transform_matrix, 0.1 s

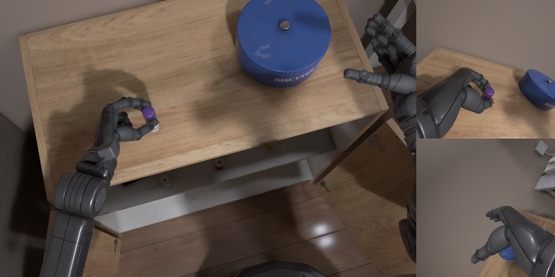R 532 -170 634, 71 69 14, 70 -70 -10, 96, tips 15 -12 123, 21 106 124, 4 106 125, -13 107 122, -28 104 102. L 593 203 431, 22 -81 -55, -96 -26 0, 21, tips 15 -28 125, 24 -63 126, 7 -64 125, -10 -40 66, -21 -39 59. Camera 252 171 1306, 28 -8 -96, -27 -96 0
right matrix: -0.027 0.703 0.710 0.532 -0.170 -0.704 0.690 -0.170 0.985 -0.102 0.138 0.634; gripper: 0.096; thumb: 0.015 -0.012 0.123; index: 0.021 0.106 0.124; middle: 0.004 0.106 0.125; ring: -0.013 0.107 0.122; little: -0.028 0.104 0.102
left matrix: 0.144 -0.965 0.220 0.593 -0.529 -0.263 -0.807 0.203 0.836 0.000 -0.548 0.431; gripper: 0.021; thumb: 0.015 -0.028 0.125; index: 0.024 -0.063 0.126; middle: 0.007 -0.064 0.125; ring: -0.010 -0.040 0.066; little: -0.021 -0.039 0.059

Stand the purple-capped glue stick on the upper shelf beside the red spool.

right matrix: -0.027 0.704 0.710 0.532 -0.171 -0.703 0.690 -0.170 0.985 -0.102 0.139 0.634
left gripper: 0.004; thumb: 0.016 -0.044 0.121; index: 0.023 -0.056 0.124; middle: 0.006 -0.056 0.123; ring: -0.010 -0.040 0.063; little: -0.020 -0.039 0.056
